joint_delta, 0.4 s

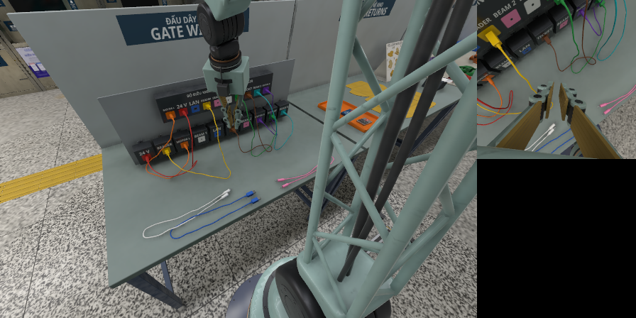R joints 6 9 126 -15 36 49, 595 -107 237, 17 -17 -97, -69 -73 0, 15. Torso joints 18. Base. Head -29 44. Camera 51 170 630, 62 -35 -70, -48 -88 0

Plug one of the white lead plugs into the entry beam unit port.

R403502556461501790500 B500500500
